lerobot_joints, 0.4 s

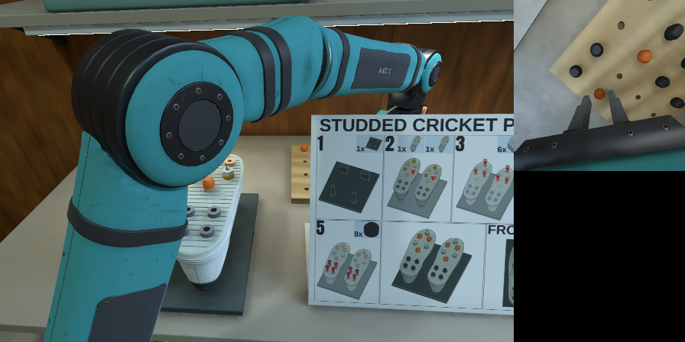R joints 58 23 82 0 75 -11, 492 -696 47, 0 0 -100, 74 68 0, 31. Base. Camera -83 -265 478, 82 -15 -55, -21 -98 -5
{"j1.pos": 58.2, "j2.pos": 22.9, "j3.pos": 81.9, "j4.pos": 0.0, "j5.pos": 74.8, "j6.pos": -10.9, "grip.pos": 28, "forward.pos": 0.0, "left.pos": 0.0, "turn_left.pos": 0.0}

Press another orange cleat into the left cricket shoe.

{"j1.pos": 58.2, "j2.pos": 23.2, "j3.pos": 83.1, "j4.pos": 0.1, "j5.pos": 73.2, "j6.pos": -10.9, "grip.pos": 28, "forward.pos": 0.2, "left.pos": 0.0, "turn_left.pos": 0.0}
